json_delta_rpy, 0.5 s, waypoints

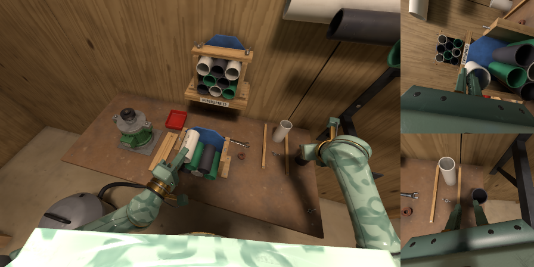R 436 -376 154, 56 -22 -80, -1 -97 26, 28. L 377 69 191, 89 -45 -1, -1 0 -100, 6. Base. Head 3 54. Camera 114 4 664, 59 3 -81, 5 -100 0

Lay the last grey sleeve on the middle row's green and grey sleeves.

{"right": {"position": {"x": 27.6, "y": -75.2, "z": -3.8}, "rotation": {"roll": 14.4, "pitch": 6.6, "yaw": -12.5}}, "left": {"position": {"x": 0.1, "y": 0.0, "z": 0.3}, "rotation": {"roll": 0.0, "pitch": -0.1, "yaw": 0.0}, "grip": 0.00}, "base": {"forward": 0.0, "left": 0.1, "turn_left": 0.0}, "head": {"pan": 0.2, "tilt": 0.1}}
